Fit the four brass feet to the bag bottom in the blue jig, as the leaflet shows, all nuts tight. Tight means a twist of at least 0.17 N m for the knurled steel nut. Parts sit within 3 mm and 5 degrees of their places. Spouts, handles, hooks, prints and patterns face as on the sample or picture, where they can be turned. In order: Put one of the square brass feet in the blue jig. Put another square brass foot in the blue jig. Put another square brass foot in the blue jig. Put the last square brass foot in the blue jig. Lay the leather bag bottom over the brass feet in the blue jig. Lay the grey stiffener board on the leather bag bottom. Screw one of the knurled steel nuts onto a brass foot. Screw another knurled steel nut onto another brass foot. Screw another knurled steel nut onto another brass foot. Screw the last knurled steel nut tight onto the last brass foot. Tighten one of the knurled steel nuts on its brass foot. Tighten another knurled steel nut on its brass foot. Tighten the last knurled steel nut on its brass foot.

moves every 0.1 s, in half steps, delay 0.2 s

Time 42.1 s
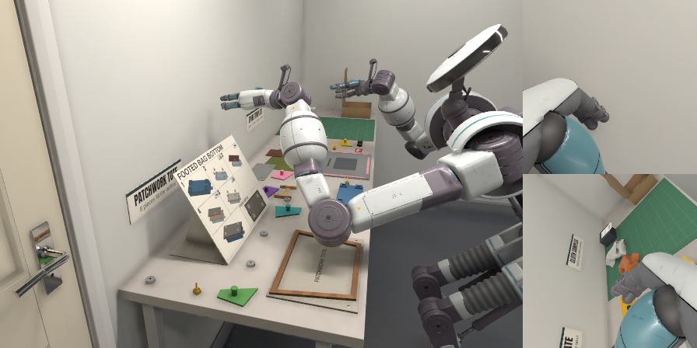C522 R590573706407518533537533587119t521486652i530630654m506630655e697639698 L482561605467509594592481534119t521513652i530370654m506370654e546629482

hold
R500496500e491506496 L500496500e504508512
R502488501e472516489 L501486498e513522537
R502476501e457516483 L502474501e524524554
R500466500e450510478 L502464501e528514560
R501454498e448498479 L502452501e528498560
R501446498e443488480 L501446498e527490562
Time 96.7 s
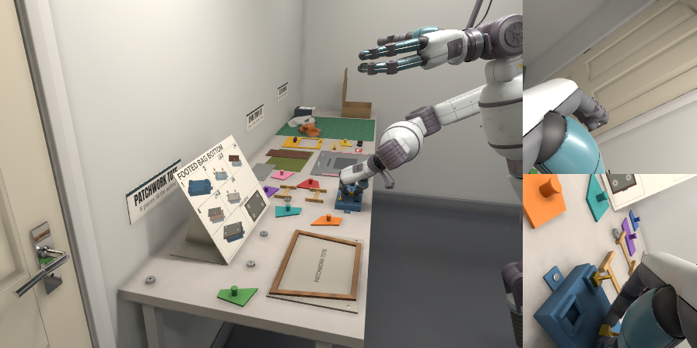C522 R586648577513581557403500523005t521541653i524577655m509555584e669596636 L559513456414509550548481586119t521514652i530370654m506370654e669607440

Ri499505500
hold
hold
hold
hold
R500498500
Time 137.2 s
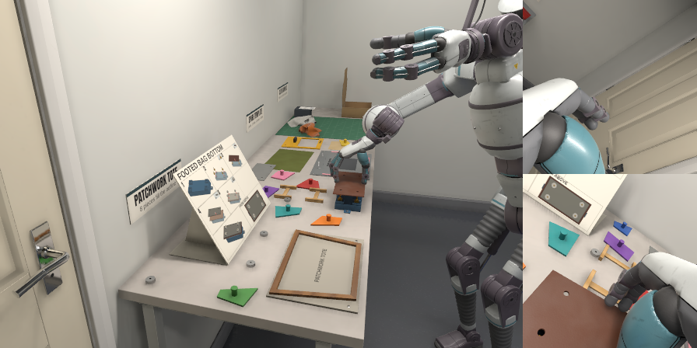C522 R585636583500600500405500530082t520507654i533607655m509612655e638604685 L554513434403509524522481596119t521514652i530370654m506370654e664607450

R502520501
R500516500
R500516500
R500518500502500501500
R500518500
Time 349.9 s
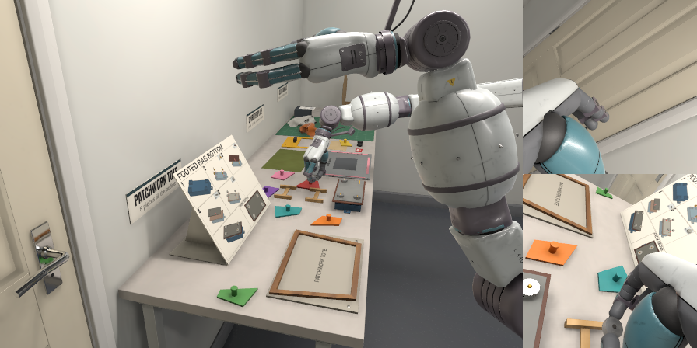C522 R553641588500600501438501422009t525537633i527577635m509555581e675566602 L504513417428509569566481572119t521514652i530370654m506370654e607607376

R548492508499438497500e477490489
R548492510499438497500e475492488
R550494509499438497500e477494489
R549494511499438497500e478492489
R548494510501438496500
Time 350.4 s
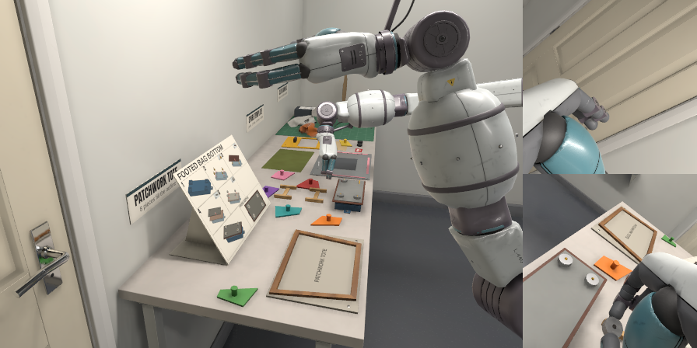C522 R566638590500600500487500401009t525537633i527577635m509555581e672566600 L503513417428509569566481572119t521514652i530370654m506370654e606607376

R548498508501438496500
R548498508501438496500
R550498509501440498500
R548496508501440498500e500486504
R549496511501438498500e502482507
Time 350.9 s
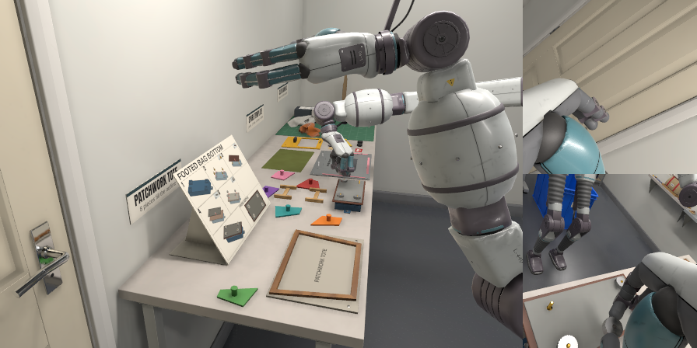C522 R578637593500600501541500409009t525537633i527577635m509555581e670564599 L503513417428509569566481572119t521514652i530370654m506370654e606607376

R550498509501438496500
R555506509501438496500
R554510510501444498500
R549514511501454498500e526488517
R538514508501468498500e516484513
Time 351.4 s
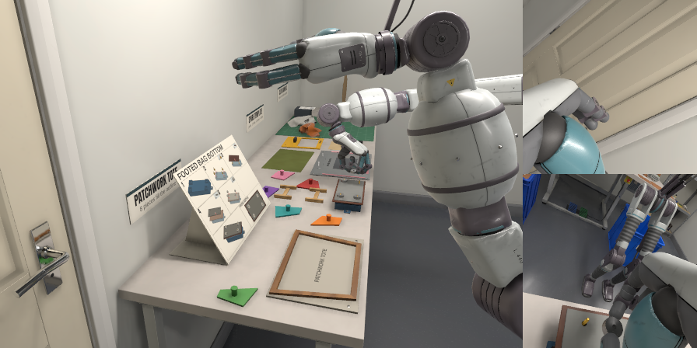C522 R592637596500600501582500443009t525537633i527577635m509555581e673562602 L503513417428509569566481572119t521514652i530370654m506370654e606607376

hold
R504502500
hold
hold
hold
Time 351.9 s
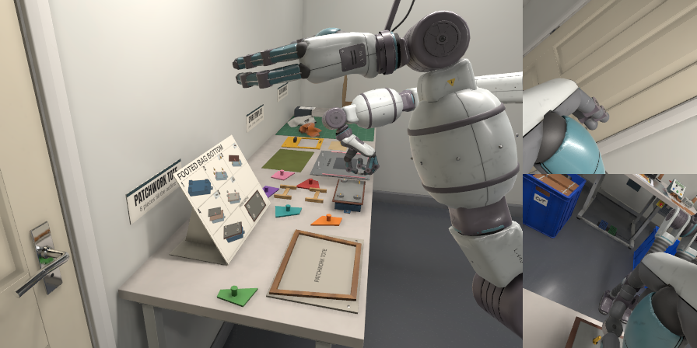C522 R598639597501600501591500460009t525537633i527577635m509555581e677559604 L503513417428509569566481572119t521514652i530370654m506370654e606607376

hold
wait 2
R499514502
R499526504
R499528504
R497518501
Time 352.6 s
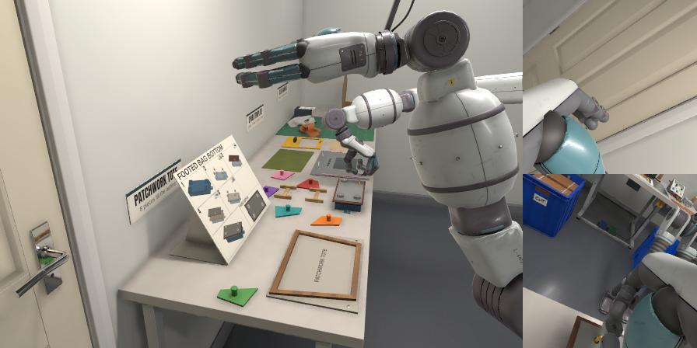C522 R598641597501600501591499459009t525537633i527577635m509555581e677560604 L503513417428509569566481572119t521514652i530370654m506370654e606607376

R498514499
R501512498
R501512498
R500512500
R500512500
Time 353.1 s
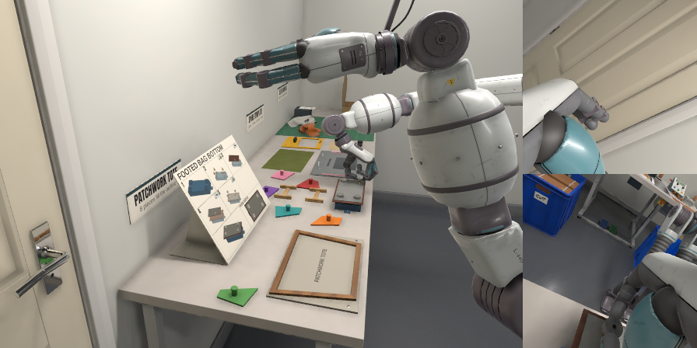C522 R598646597501600501591499459009t525537633i527577635m509555581e676562603 L503513417428509569566481572119t521514652i530370654m506370654e606607376

R500510500
R500506500
hold
hold
R499500502500522500500t500505499i501494498
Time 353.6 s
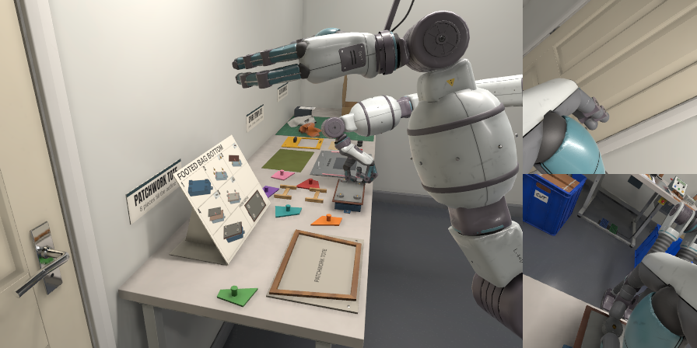C522 R598648597501600501591500459009t525537633i527577635m509555581e675564603 L503513417428509569566481572119t521514652i530370654m506370654e606607376

R499500502498548499500t500507498i501493497e512504507
R499500502498578499500m500501499
R499500502500600500500i501493497
R499500502500614500500m500500499e577504533
R499500502499616502500m500500499
R500500504499616504500e611492541
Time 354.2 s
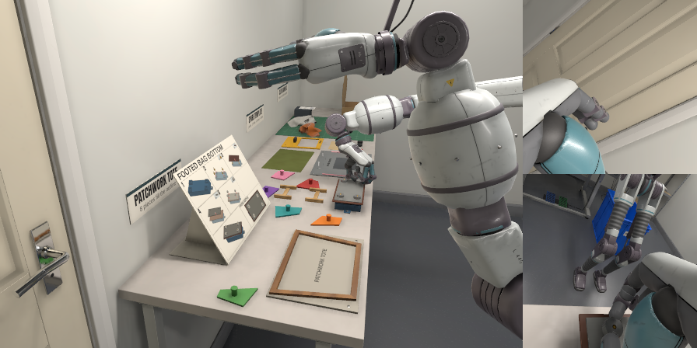C522 R597648597502600501560500420009t524537633i527577635m509556580e682565605 L503513417428509569566481572119t521514652i530370654m506370654e606607376

R500502504497616503500
R500500504497616503500e622478535
R503500503499614504500e612460531
R501500503499596504500e587448524
R501500503499576504500e558444516
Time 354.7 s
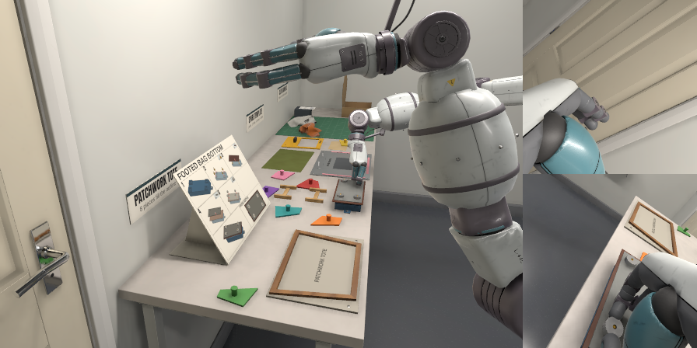C522 R597649598503600501462502407009t524537633i527576635m509556579e708563615 L504513417428509569566481572119t521514652i530370654m506370654e606607376

R501502503499566504500
R502500501501562503500e540468507
R504500501501556503500
R502500501501550503500
R502500501499548502500e516486502
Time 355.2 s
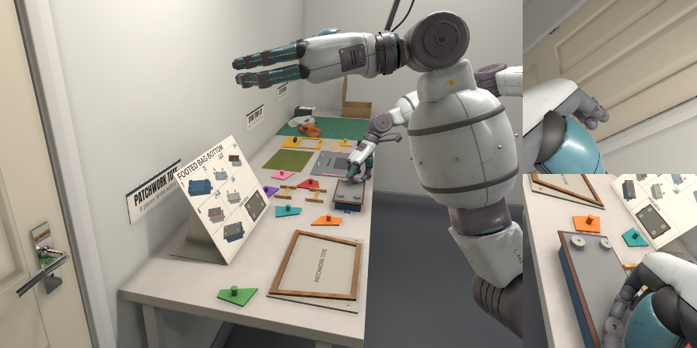C522 R598649598502600500411502455009t524537633i527576635m509556579e722551619 L503513417428509569566481572119t521514652i530370654m506370654e606607376

R503502499500546500500
R503502499500548500500
R503502499502552501500e502500501
R502500501502554501500
R502500501502554501500t502507498
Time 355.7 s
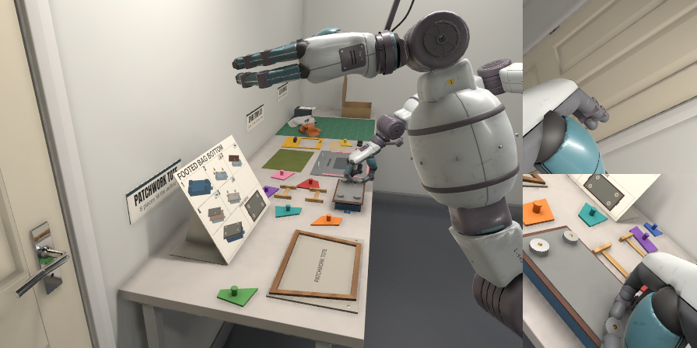C522 R598649598502600499400502498009t523537633i527576635m509556579e726549619 L503513417428509569566481572119t521514652i530370654m506370654e607607376

R502500501502558501500
R503500499503572499500
R503500499503584499500
R503502499503596499500e433522491
R501502498503606499500
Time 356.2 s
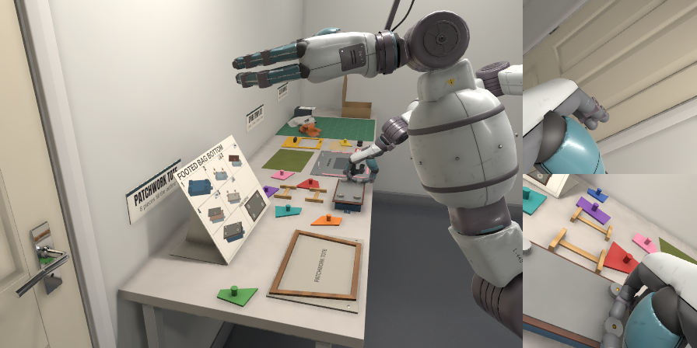C522 R598649598501600499413501549009t524537633i527576635m509556579e724551619 L504513417428509569566481572119t521514652i530370654m506370654e606607376

R501500496503614497500
R501500496501616496500e391536470
R501500496501616496500
R500500496502616494500e398536460
R500502496502616494500
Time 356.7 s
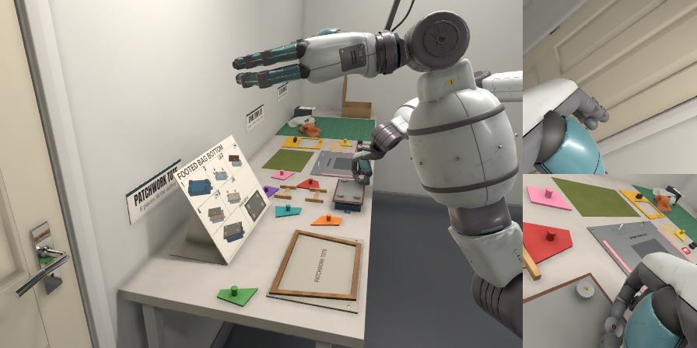C522 R599649598499600499489501599009t524537633i527576635m509556579e704559615 L503513417428510569566481572119t521514652i530370654m506370654e606607377

R500500496502614494500e420540458
R501500496500582494500
R501500498500538496500
hold
hold
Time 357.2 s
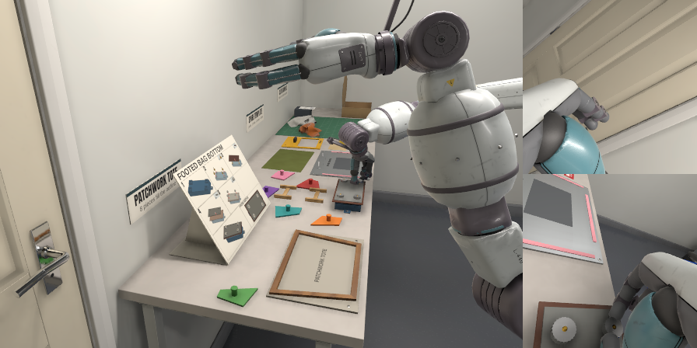C522 R598648598500600501575500566009t524537634i527576635m509556579e684568606 L503513417428510569566481572119t521514652i530370654m506370654e606607376

Ri501494498
R502500501t500503499i500497499
R502500501500492500500t499500500i500500499
R502500501500476500500t500499500i500501500
R501500503500440500500e531476521
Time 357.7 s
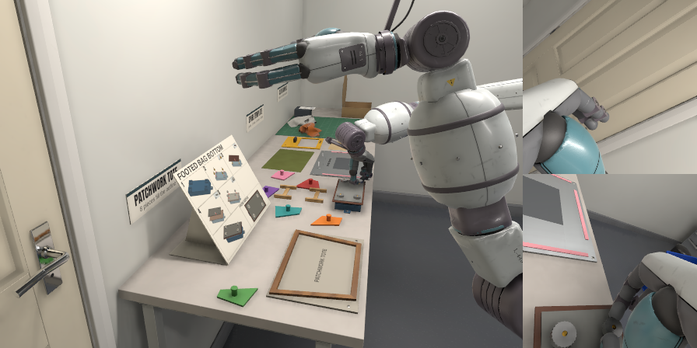C522 R598648598501600501577499563009t524537634i526576635m509556579e683569605 L503513417428509569566481572119t521514652i530370654m506370654e606607376

R500498504500404500500t500499500i500501500
R501496503500386500500t500498500i500502500
R501496503499382502500t500496500i500504500e592460538
R501498503497382501500t500496500i500503500
R501498503497382501500t500499500i500503500m500499504e607456534
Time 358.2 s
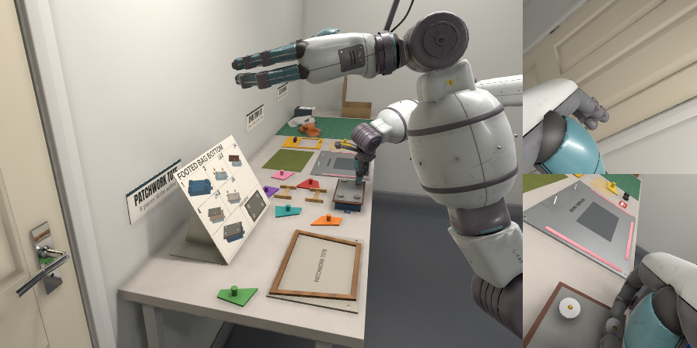C522 R598648598501600501527499596012t524535634i526579635m509556579e693563611 L503513417428509569566481572119t521514652i530370654m506370654e606607377

R499500502499380502500t500502500m500500507
R497498501499384504500i499501500m500500507
R497496501497398503500m500500507
R499496502497416503500m500499506e559474508
R497498501497424503500m500499505
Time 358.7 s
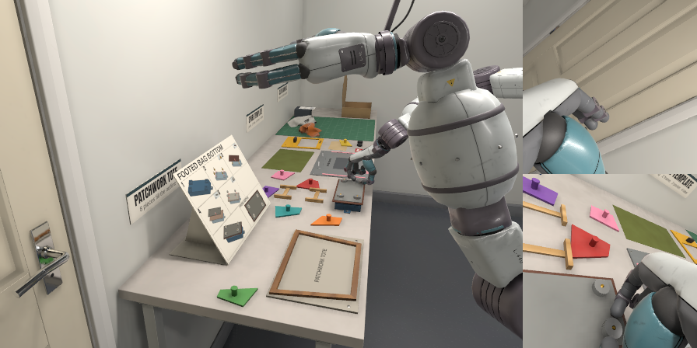C522 R598648598502600501430501571016t524533634i526583635m509555585e718554618 L503513417428509569566481572119t521514652i530370654m506370654e606607376

R496498500497434503500
R497500501497444503500e512482503
R498498499497450501500
R498498499497452501500
R497498501497454501500
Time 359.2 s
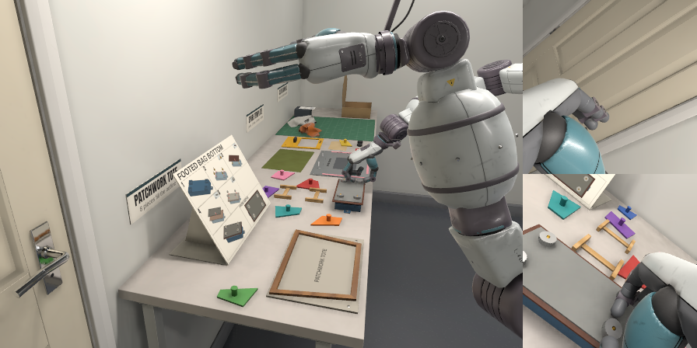C522 R598648598501600501401501513014t524534634i526583635m509554592e726549619 L503513417428509569566481572119t521514652i530370654m506370654e606607376

R497500501498454499500
R497500501498452499500e481496499
R496500499498452499500
R496498499498452499500e477504498
R499502497498450499500
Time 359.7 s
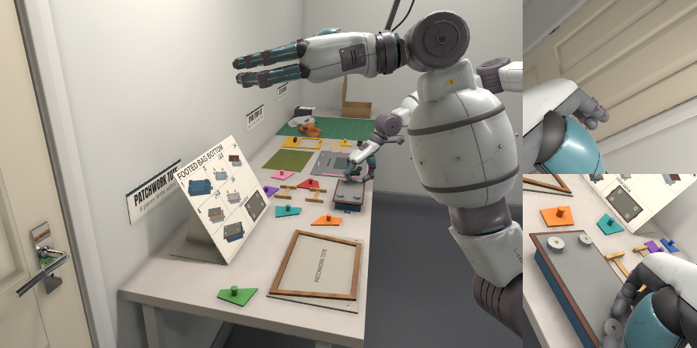C522 R598648598501600500404501471014t524534634i526583635m509554592e724547619 L504513417428509569566481572119t521514652i530370654m506370654e606607376

R498498499500442500500
R499500497500432500500e452520492
R499500497500426500500
R499502497499412497500e417520482
R499502497501394498500
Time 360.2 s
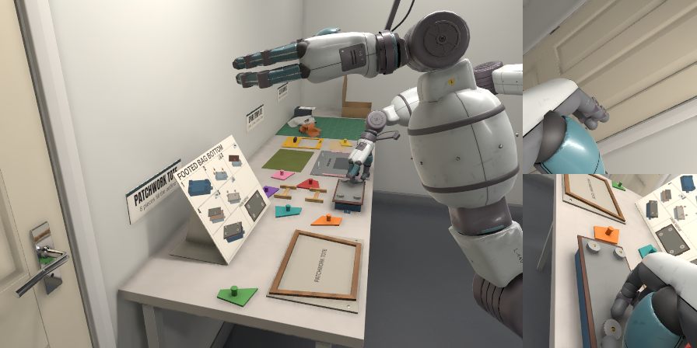C522 R597648598501600500430501428014t524534634i526583635m509554592e716550618 L504513417428509569566481572119t521514652i530370654m506370654e606607376

R497500497501384498500e380518466
R500502496501382496500
R501502496503382497500e384504456
R503500499503380497500
R504498500503380497500e412490461
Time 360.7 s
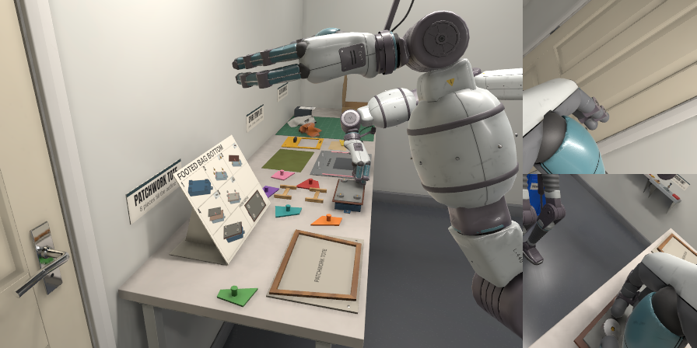C522 R597648597499600499516499401014t524534634i526583635m509554592e691556611 L503513417428510568566481572119t521514652i530370654m506370654e606607377

R504502500506384496500
R501500503506420496500
R499498502505466498500t500500499
hold
R501500503503500499500
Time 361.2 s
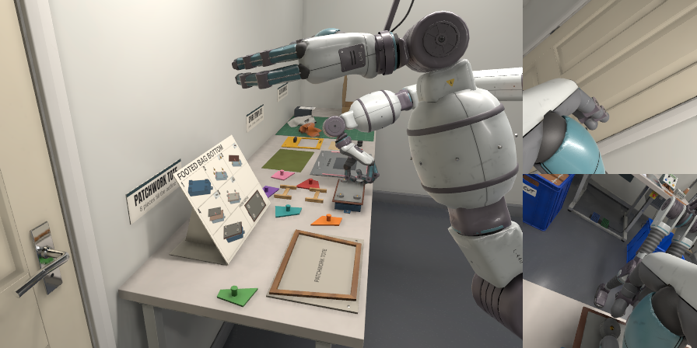C522 R598648597500600499590499457015t524534634i526583635m509554592e673554603 L503513417428509569566481572119t521514652i530370654m506370654e606607377

Rt500501500i500499500
Rt500504500i501496500
R500502500503500499500i501495500
Rt500504500i501495500
R502500501501502498500t500498500i500495500
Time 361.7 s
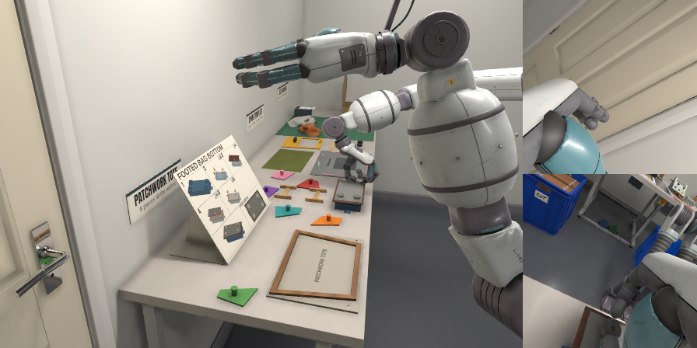C522 R598648597501600500592499460012t524535633i526581635m509554592e673554603 L503513417428509569566481572119t521514652i530370654m506370654e606607377

R500500500500510500500t500498500i500499500
R500502500500520500500t500502499i500498499m500500499
R497502501500552500500t501506498i501496498m500499496e520502508
R497500503500588500500t500503499i500498499
R496500505499612502500i500498499m500500496e565506532
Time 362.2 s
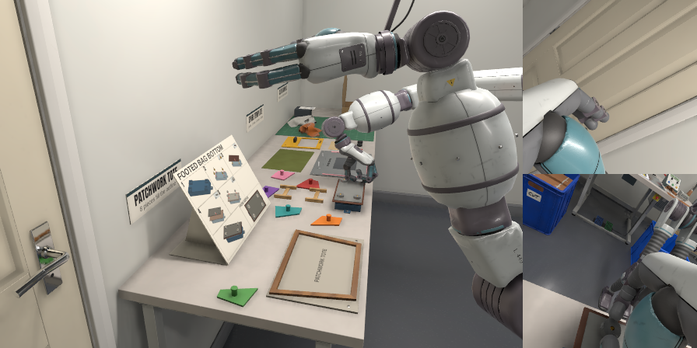C522 R598648597502600501588499453010t524535633i526577635m509554592e673555603 L503513417428509569566481572119t521514652i530370654m506370654e606607376

R498500506499618502500t500502499i500497498m500500496
R498500506499618502500t501503499i501496498m500500496e602496542
R500500506499618504500t501504499m500500496
R500500506499618504500i501495498m500500496e622482539
R502500507499616504500t501506499i501493498m500500496
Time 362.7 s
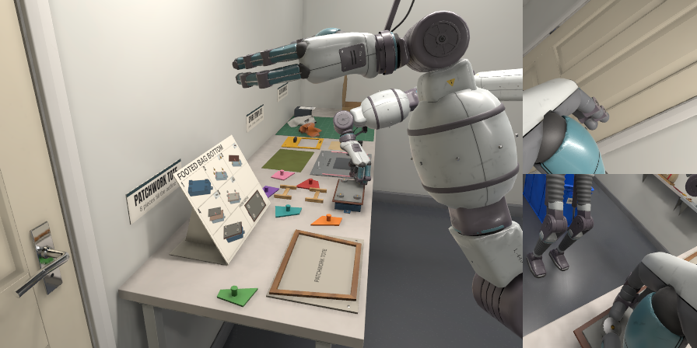C522 R597648597503600502516501401007t524537632i527576634m509554585e689556611 L504513417428509569566481572119t521514652i530370654m506370654e606607376

R502500507499600504500m500501497
R502500505500582504500
R503502503500570504500m500502498e558474512
R503502503500564504500
R503502503501556503500
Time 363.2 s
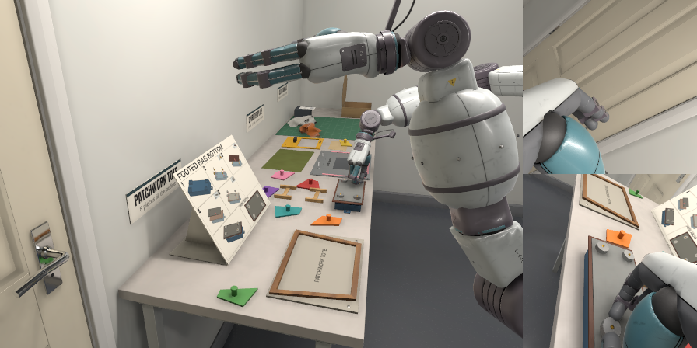C522 R597648598503600501430503428007t524538633i527576635m509555580e714551618 L504513417428509569566481572119t521514652i530370654m506370654e607607376

R503502503501550503500
R503502503501548503500
R504502501499548502500
R504502501499546502500
R504502501502548501500
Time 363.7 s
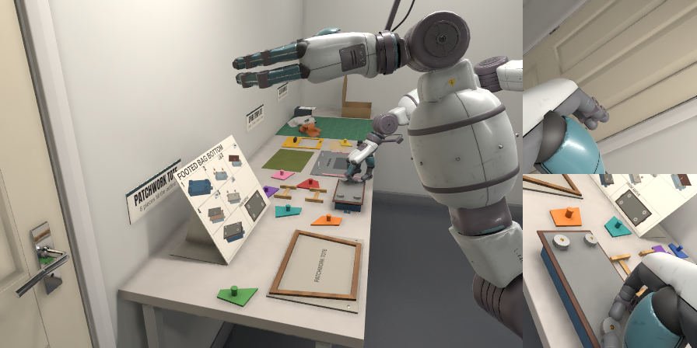C522 R597648599502600501404502471008t524538633i527576635m509556578e723546619 L504513417428509569566481572119t521514652i530370654m506370654e606607376

R502502501502550501500
R502502501502550501500
R504502501502550501500
R504502501502556501500
R504502501502568501500
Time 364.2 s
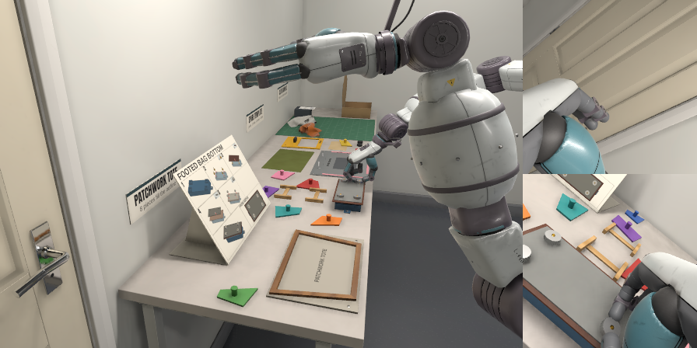C522 R598648599502600500401502515008t524538633i527576635m509556578e725547619 L503513417428509569566481572119t521514652i530370654m506370654e606607376

R504502500502576501500
R503502499502588501500e443518493
R503504499503604499500
R503504497503614499500e400528480
R503504497503618499500
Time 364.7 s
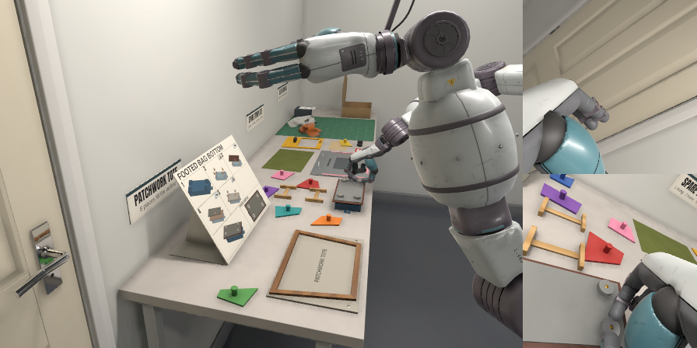C522 R599648599500600500429501571008t524538633i527576635m509556578e719551618 L504513417428509569566481572119t521514652i530370654m506370654e606607376

R501502496501618496500e388532467
R502504494501618496500
R500504494501618496500e402536459
R500504496500618496500
R500502496500594496500
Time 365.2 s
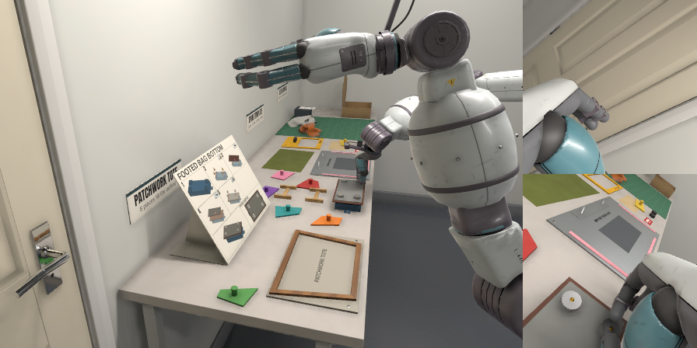C522 R599648598499600500525500597008t524537633i527575635m509556578e694559612 L503513417428510569566481572119t521514652i530370654m506370654e606607377

R501504498500548494500
R500504500500514496500
hold
hold
R499504502t501503499i500497499
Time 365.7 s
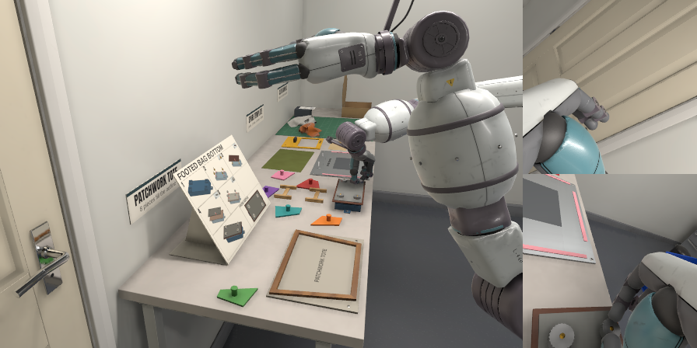C522 R599648598501600502578498563008t523537633i527575635m509556578e682565606 L503513417428509569566481572119t521514652i530370654m506370654e606607377

R497504501498498499500t499500500i500499500
R499504502498490499500t500499500i500501500
R499502502498476499500
R501502503498440499500t501499500i500501500e527474519
R500500504498404499500t501498500i500501500
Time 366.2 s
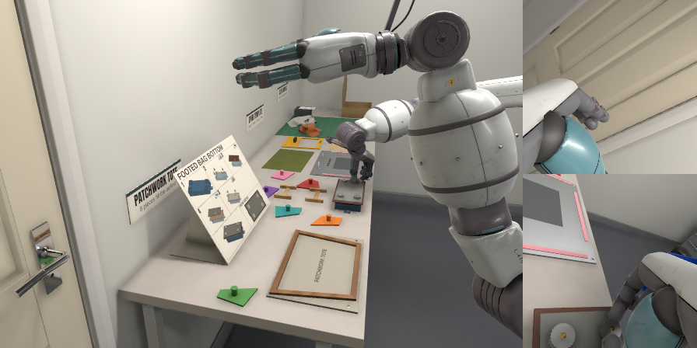C522 R599648598501600502576498565009t523536633i526575635m509556578e682565606 L503513417428509569566481572119t521514652i530370654m506370654e606607376

R501498503498386499500t501495501i500505500e575458538
R501498503498382499500t500495500i500505499
R501498503500380500500t500496500i500503500e602462536
R499498502499380502500t500501500i499502500m500499506
R498498499497380501500t500503500m500499507
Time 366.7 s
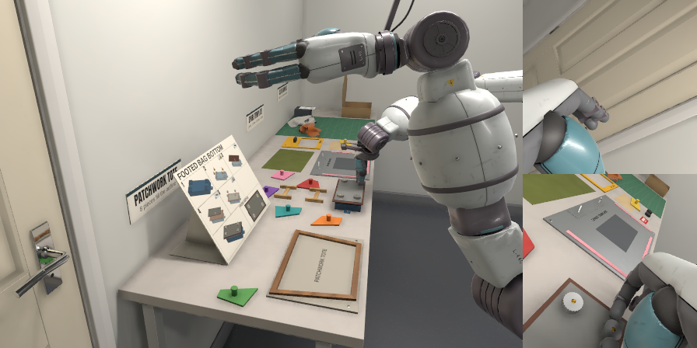C522 R599648599502600501507499600017t524531633i526580635m509556578e696557613 L503513417428509569566481572119t521514652i530370654m506370654e606607377

R500500500496384500500m500500507e600468520
R500498500497398501500t500502500m499500507
R497496501497414503500m499500507
R498500499497424503500m500499505
R496498499497434503500
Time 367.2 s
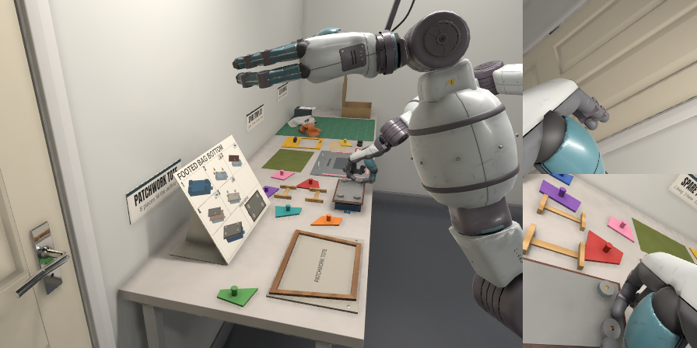C522 R598648599503600502419501559016t524533633i526582635m509555587e720549619 L504513417428509569566481572119t521514652i530370654m506370654e606607376

R498500499497444501500m500500501e506478502
R498500499496450500500
R496498500497452501500
R497498501498454499500
R497498501498454499500
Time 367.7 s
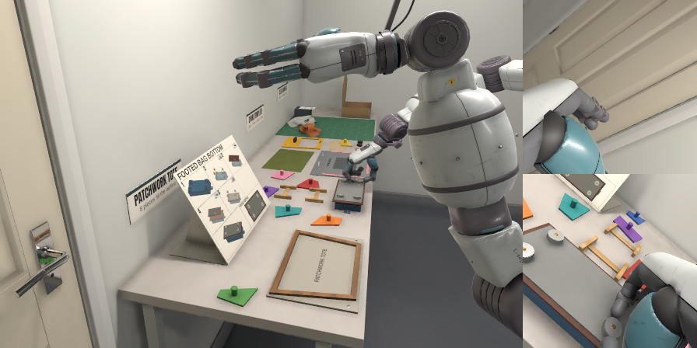C522 R598648598502600501400502505015t524534633i526582635m508554593e725545620 L504513417428509569566481572119t521514652i530370654m506370654e606607376

R498498499498452499500
R496500499498452499500
R496500499498454499500
R498500499498452499500
R498500499500444500500
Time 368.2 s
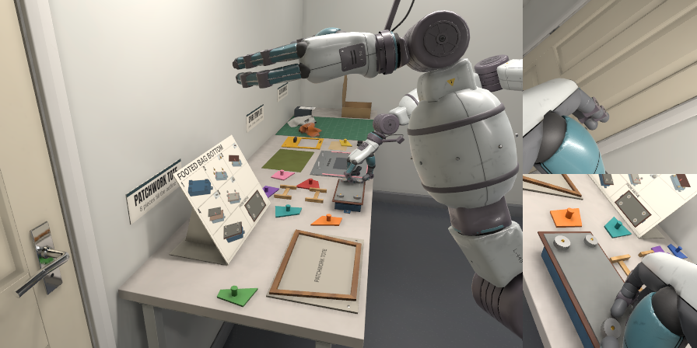C522 R598648598502600501407502463015t524534633i526582635m508554593e722545619 L504513417428509569566481572119t521514652i530370654m506370654e606607377

R499500497500434500500
R499502497498428499500
R499502497499416497500
R499502497501398498500e400524476
R499502497501386498500
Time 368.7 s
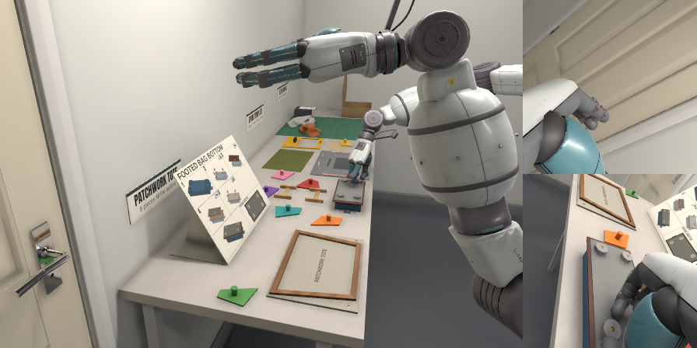C522 R597648598501600501439501421015t524534633i526582635m508554593e713551618 L504513417428509569566481572119t521514652i530370654m506370654e606607376

R500502496501382496500e378514461
R501504496502380494500
R501500498502380494500e394500454
R503500499504382495500
R504500501503382497500e430484466
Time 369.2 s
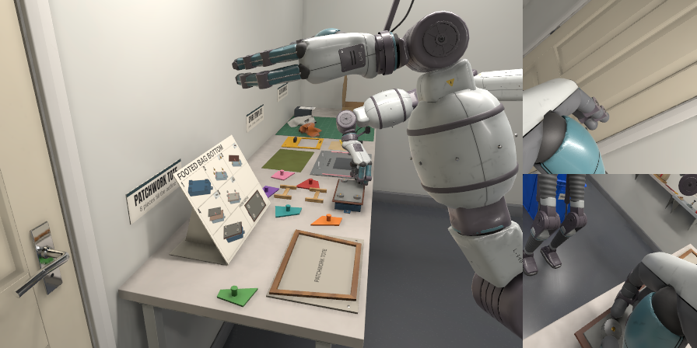C522 R597648597500600500533500405015t524534633i526582635m508554593e687557610 L503513417428510568566481572119t521514652i530370654m506370654e606607377

R504500501503412497500
R499498502506456496500
hold
hold
hold
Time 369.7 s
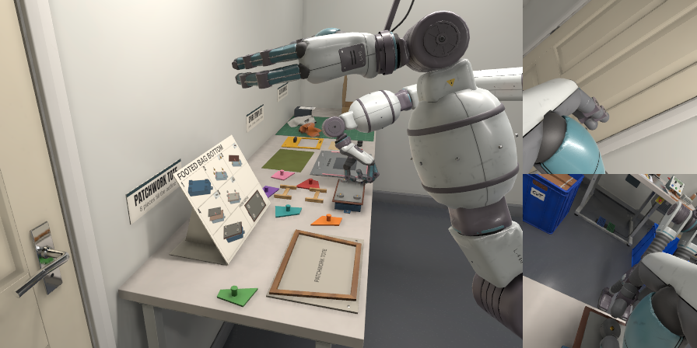C522 R598648597501600500591499459015t524534633i526582635m508554593e673554603 L503513417428509569566481572119t521514652i530370654m506370654e607607376

R500500500500500500500
Rt500502500i500498500
Rt500505500i500495500
R502502501
R502502501500502500500t500499500i500495500
R502502501500506500500i500499500
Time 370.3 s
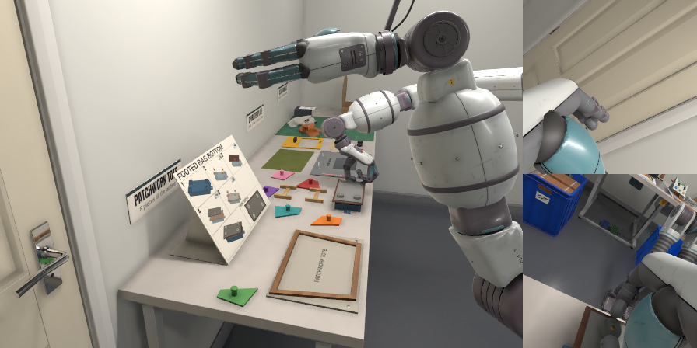C522 R598648597502600501592499460012t524535633i526580635m508554593e672554603 L503513417428509569566481572119t521514652i530370654m506370654e606607376

R500500500500512500500t501501499i501498499m500500499
R500500500500526500500t501505498i501496498m500500496
R497502501499562502500t501507497i501495497e523508513
R497502503499598502500m500500496
R499500504499616502500t501507499i500495499m500500496e572508535
